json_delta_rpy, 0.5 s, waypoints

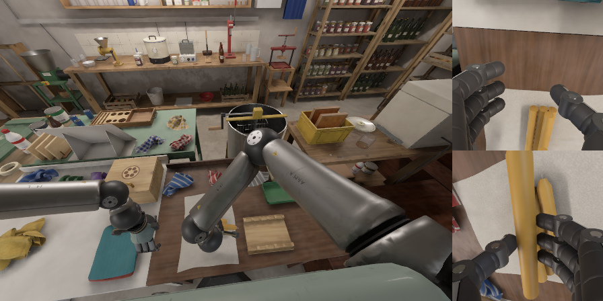R 356 14 95, 41 -6 -91, -89 19 -41, 18, tips 0 -19 144, 23 17 146, 0 17 146, -23 16 146. L 332 265 133, 0 0 -100, 100 -1 0, 49, tips 0 34 145, 23 -33 147, 0 -33 147, -23 -33 147. Base. Camera 135 -6 816, 68 -8 -73, -11 -99 0

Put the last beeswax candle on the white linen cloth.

{"right": {"position": {"x": 5.0, "y": 41.0, "z": -24.7}, "rotation": {"roll": -2.2, "pitch": -2.6, "yaw": 11.8}, "grip": 0.03, "thumb": {"thumb_x": 0.0, "thumb_y": 9.5, "thumb_z": -3.3}, "index": {"index_x": 0.0, "index_y": -3.9, "index_z": -1.6}, "middle": {"middle_x": 0.0, "middle_y": -5.9, "middle_z": -2.0}, "ring": {"ring_x": 0.0, "ring_y": -5.8, "ring_z": -1.9}}, "left": {"position": {"x": 0.0, "y": -0.1, "z": 0.0}, "rotation": {"roll": 0.1, "pitch": 0.0, "yaw": 0.0}, "thumb": {"thumb_x": 0.0, "thumb_y": 0.5, "thumb_z": 0.1}, "index": {"index_x": 0.0, "index_y": -0.4, "index_z": 0.1}, "middle": {"middle_x": 0.0, "middle_y": -0.4, "middle_z": 0.1}, "ring": {"ring_x": 0.0, "ring_y": -0.4, "ring_z": 0.1}}, "base": {"forward": -0.2, "left": 0.0, "turn_left": 0.0}}
